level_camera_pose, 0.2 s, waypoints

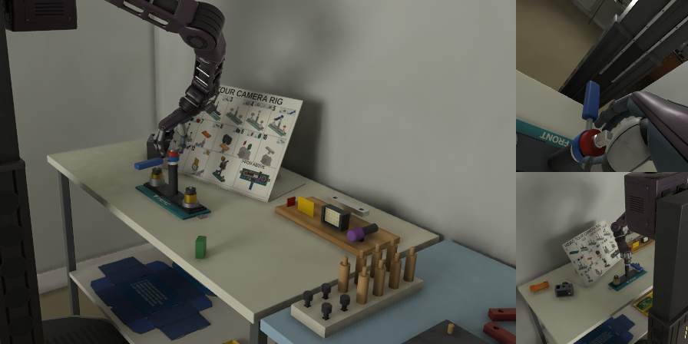R -220 490 1499, -1 100 0, -94 -1 -35, 36, tips 13 15 105, 20 64 106, 5 63 105, -8 33 55, -18 32 49. Base. Camera 636, 1 34 94, 100 -3 0
R445622625499600500406499465036t500500500i500500500m500500500r500500500l500500500 B500500500

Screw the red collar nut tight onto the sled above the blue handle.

R445622625500600499454499411027t500505500i500494499m500495500r500500501
